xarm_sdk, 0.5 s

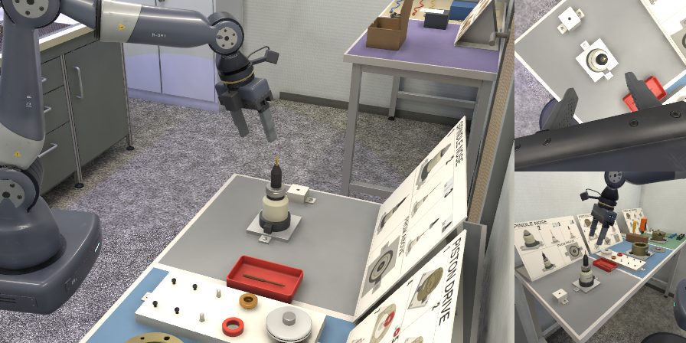R 524 175 1091, 29 11 -95, 80 -57 18, 70. Camera 672 -915 1593, -12 87 -48, 99 14 1
arm.set_servo_cartesian([523.8, 175.2, 1090.6, 169.4, -14.4, 57.0])
arm.set_gripper_position(542)

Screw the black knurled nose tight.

finish()
